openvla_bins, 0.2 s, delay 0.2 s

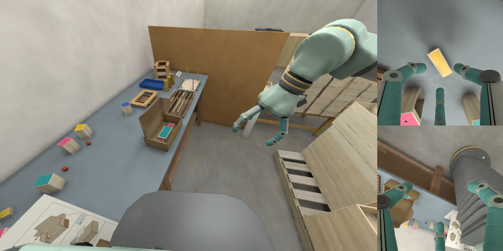R 207 9 411, -26 67 70, -27 65 -71, 112, tips 0 -64 147, 55 32 147, -56 33 147. L -765 332 458, -4 67 74, -61 -60 52, 58, tips 0 37 146, 32 -18 147, -32 -19 146. Base. Head 3 45. Camera 633, 0 -71 -71

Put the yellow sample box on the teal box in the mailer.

128 128 128 128 128 128 202 128 128 128 128 128 128 128 128 128 129 140 138 128 128 128 106 128 128 128 128 128 128 128 128 128 128 128 128 128 128
